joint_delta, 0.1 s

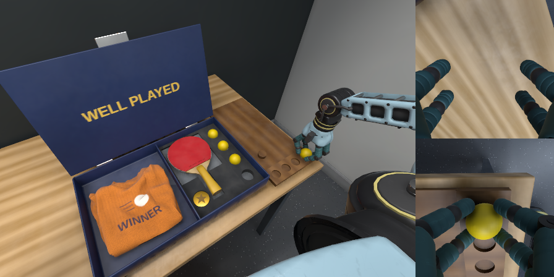R joints 67 102 -96 98 -89 61 -5, 305 -562 836, 0 0 -100, -100 -1 0, 18, tips 19 -17 130, 19 17 130, -19 17 131, -19 -18 130. L joints 84 75 -80 122 91 -94 18, 396 286 991, 0 0 -100, -87 50 0, 69, tips 19 43 131, 19 -42 131, -19 -43 131, -19 43 131. Torso joints 705. Base. Head -32 49. Camera 119 -42 1403, 56 -34 -75, -52 -85 0

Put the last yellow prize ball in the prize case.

R505511514510501519499485t500503499i500496499m500494499r500505499 L500500500500500500500501t500500500i500500500m500500500r500500500 B500500500 E501500
